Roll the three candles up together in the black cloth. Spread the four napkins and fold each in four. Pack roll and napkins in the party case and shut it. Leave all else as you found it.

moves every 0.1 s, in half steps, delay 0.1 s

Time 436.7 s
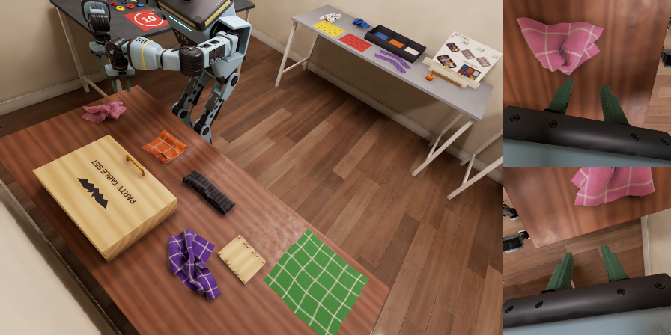C550 R362714564499599484432488428044e333655645 L388718527493600499587507549043e467657516

R497512547497504498500e486500549 L479528520497530498500e473510515
R498512542497506498500 L481530521498530496500e472510517
R501514534497506498500 L481534521498532496500e470514519
R503516528497504498500 L481536521499534497500
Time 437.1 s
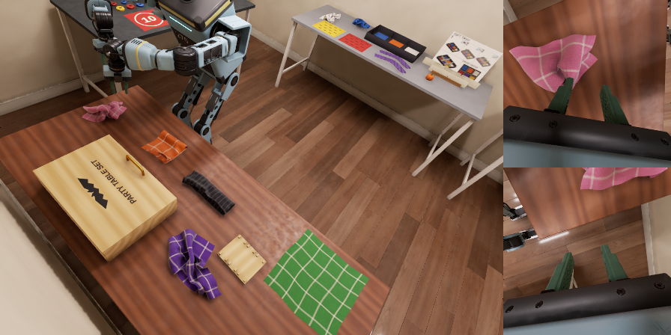C550 R362716572499598482429486431044e330656653 L384724531495600499595506530043e463659518

R504516527498504496500 L481538521499534497500
R505516525498504496500 L481538521499532497500
R503516524495504497500 L479538520499532497500
R503514524495504497500 L481538521501532496500
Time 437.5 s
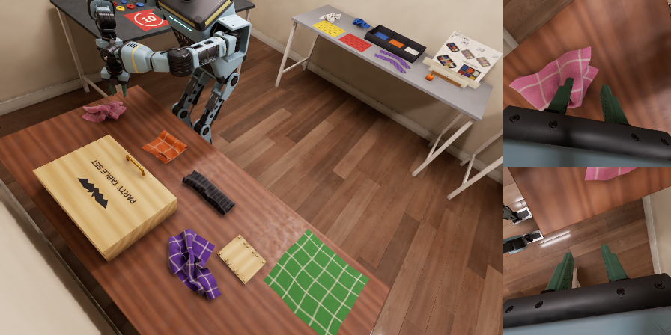C550 R362720578501598479427486433044e329658659 L380732535497600499600503505043e457664522

R503512521497504498500 L483532518499528497500
R505510518498504499500 L487528515499524497500
R504508512498502499500 L492520509499516497500
R502506508 L494514505500510500500
